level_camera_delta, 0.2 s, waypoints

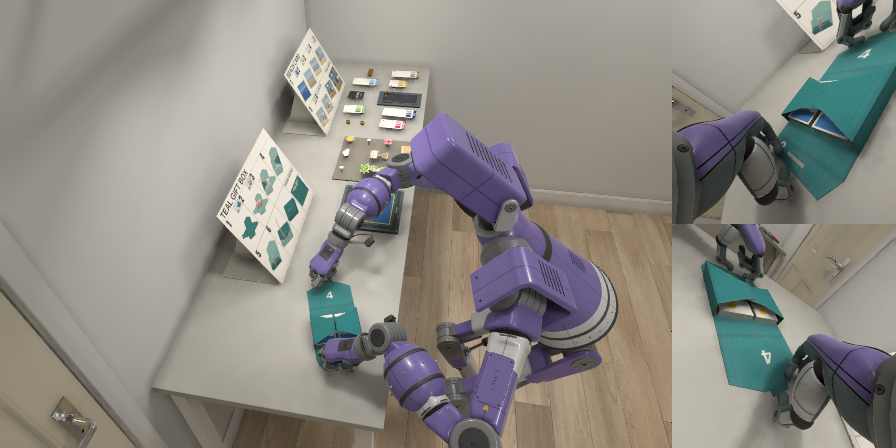R -83 1164 914, -13 99 2, -66 -7 -75, 13, tips 15 27 108, 18 65 108, 6 43 74, -10 40 66. L -45 1165 636, -14 99 -8, 96 11 -27, 11, tips 15 -28 107, 17 -65 108, 7 -43 74, -10 -40 66. Base. Camera 1163, -3 71 71, 100 4 0

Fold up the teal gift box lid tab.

R502498498504500496487t507504498i500499500m500500500r500500500 L500501503501500500499t505499500i500500500m500500500r500500500 B500500500
